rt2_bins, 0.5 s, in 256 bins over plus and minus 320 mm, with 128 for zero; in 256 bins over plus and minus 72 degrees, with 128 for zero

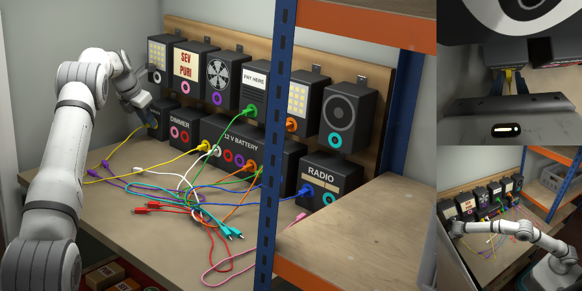R 674 496 62, 50 1 -86, 1 -100 0, 25. Camera -289 -744 667, 65 64 -40, 71 -70 4

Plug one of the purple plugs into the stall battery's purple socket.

0 120 128 138 128 128 129 196
